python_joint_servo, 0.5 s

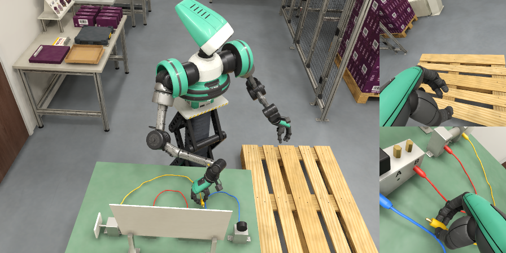R joints 26 30 -35 90 20 -115 142, 438 -279 59, 13 14 -98, -43 -89 -18, 8, tips 15 37 123, 23 60 125, 7 61 124, -10 43 56, -22 41 51. L joints 0 32 -17 126 -3 -114 118, 377 293 134, 29 -11 -95, 4 -99 12, 27, tips 15 -26 124, 23 -68 125, 6 -68 125, -10 -40 66, -22 -39 59. Torso joints 408. Base. Camera 1204 -875 1380, -63 42 -66, 53 85 3
right.servo_j([0.462, 0.526, -0.609, 1.569, 0.343, -2.014, 2.476])
right.gripper.move(0.008)
right.move_thumb(0.015, 0.037, 0.123)
right.move_index(0.023, 0.060, 0.125)
right.move_middle(0.007, 0.061, 0.124)
right.move_ring(-0.010, 0.043, 0.056)
right.move_little(-0.022, 0.041, 0.051)
left.servo_j([0.002, 0.562, -0.298, 2.199, -0.057, -1.988, 2.059])
left.gripper.move(0.027)
left.move_thumb(0.015, -0.026, 0.124)
left.move_index(0.023, -0.068, 0.125)
left.move_middle(0.006, -0.068, 0.125)
left.move_ring(-0.010, -0.040, 0.066)
left.move_little(-0.022, -0.039, 0.059)
torso.move(0.408)
base.move(0.000, 0.000, 0.000)

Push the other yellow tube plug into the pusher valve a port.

right.servo_j([0.435, 0.531, -0.530, 1.523, 0.358, -2.008, 2.546])
right.gripper.move(0.000)
right.move_thumb(0.018, 0.062, 0.112)
right.move_index(0.021, 0.047, 0.120)
right.move_middle(0.006, 0.049, 0.119)
right.move_little(-0.021, 0.041, 0.052)
left.move_thumb(0.016, -0.026, 0.124)
left.move_middle(0.006, -0.067, 0.125)
left.move_little(-0.021, -0.040, 0.059)
